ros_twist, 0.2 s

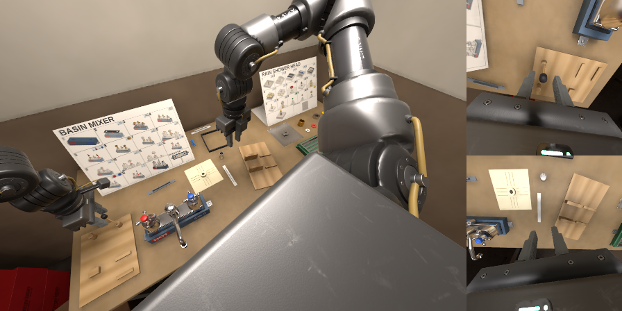R 400 -300 232, 0 0 -100, 7 -100 0, 29. L 504 182 113, 1 0 -100, -98 19 0, 36. Base. Camera 107 -49 644, 47 -40 -79, -65 -76 0

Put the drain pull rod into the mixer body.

right_twist: {linear: {x: 0.000, y: 0.000, z: 0.000}, angular: {x: 0.00, y: 0.00, z: 0.00}}
right_gripper: {position: 0.029}
left_twist: {linear: {x: 0.000, y: 0.000, z: 0.000}, angular: {x: 0.00, y: 0.00, z: 0.00}}
left_gripper: {position: 0.008}
cmd_vel: {linear: {x: 0.000, y: 0.000}, angular: {z: 0.00}}
